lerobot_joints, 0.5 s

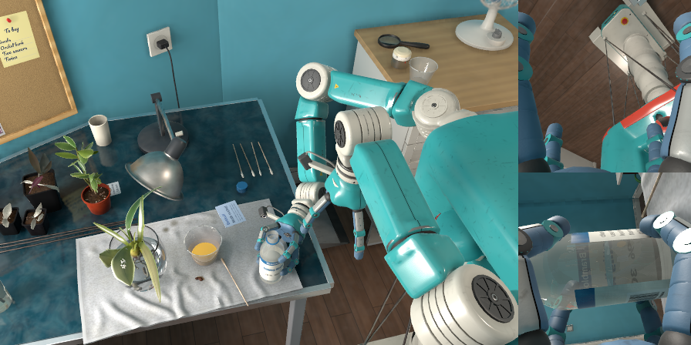R joints 61 67 -110 116 -80 -47 13, 442 -188 74, 70 70 -12, -57 45 -69, 75, tips 0 -45 123, 45 0 123, 0 43 123, -42 0 123. L joints 117 23 -67 85 -65 98 1, 351 -51 360, 0 0 -100, 0 -100 0, 126, tips 0 73 123, 73 0 123, 0 -73 123, -73 0 123. Torso joints 391. Camera 634 452 1052, -17 -68 -72, -97 23 1
{"right_j1.pos": 61.1, "right_j2.pos": 67.2, "right_j3.pos": -110.5, "right_j4.pos": 116.2, "right_j5.pos": -79.5, "right_j6.pos": -47.5, "right_j7.pos": 12.7, "right_grip.pos": 59, "right_thumb_x.pos": 0.0, "right_thumb_y.pos": -44.8, "right_thumb_z.pos": 122.8, "right_index_x.pos": 45.0, "right_index_y.pos": 0.0, "right_index_z.pos": 123.0, "right_middle_x.pos": 0.0, "right_middle_y.pos": 43.2, "right_middle_z.pos": 122.8, "right_ring_x.pos": -41.6, "right_ring_y.pos": 0.0, "right_ring_z.pos": 122.9, "left_j1.pos": 117.5, "left_j2.pos": 22.9, "left_j3.pos": -67.4, "left_j4.pos": 85.0, "left_j5.pos": -65.0, "left_j6.pos": 97.8, "left_j7.pos": 0.8, "left_grip.pos": 100, "left_thumb_x.pos": 0.0, "left_thumb_y.pos": 72.7, "left_thumb_z.pos": 123.1, "left_index_x.pos": 72.8, "left_index_y.pos": 0.0, "left_index_z.pos": 123.1, "left_middle_x.pos": 0.0, "left_middle_y.pos": -72.8, "left_middle_z.pos": 123.1, "left_ring_x.pos": -72.8, "left_ring_y.pos": 0.0, "left_ring_z.pos": 123.1, "t1.pos": 391.1}

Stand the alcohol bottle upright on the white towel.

{"right_j1.pos": 61.0, "right_j2.pos": 67.3, "right_j3.pos": -110.5, "right_j4.pos": 116.2, "right_j5.pos": -79.7, "right_j6.pos": -47.5, "right_j7.pos": 12.9, "right_grip.pos": 64, "right_thumb_x.pos": 0.0, "right_thumb_y.pos": -48.8, "right_thumb_z.pos": 123.1, "right_index_x.pos": 49.2, "right_index_y.pos": 0.0, "right_index_z.pos": 123.4, "right_middle_x.pos": 0.0, "right_middle_y.pos": 47.4, "right_middle_z.pos": 123.1, "right_ring_x.pos": -45.7, "right_ring_y.pos": 0.0, "right_ring_z.pos": 123.2, "left_j1.pos": 112.2, "left_j2.pos": 26.1, "left_j3.pos": -66.6, "left_j4.pos": 90.5, "left_j5.pos": -67.4, "left_j6.pos": 90.1, "left_j7.pos": 4.1, "left_grip.pos": 86, "left_thumb_x.pos": 0.0, "left_thumb_y.pos": 67.6, "left_thumb_z.pos": 124.4, "left_index_x.pos": 65.7, "left_index_y.pos": 0.0, "left_index_z.pos": 124.4, "left_middle_x.pos": 0.0, "left_middle_y.pos": -65.7, "left_middle_z.pos": 124.4, "left_ring_x.pos": -65.7, "left_ring_y.pos": 0.0, "left_ring_z.pos": 124.4, "t1.pos": 391.1}
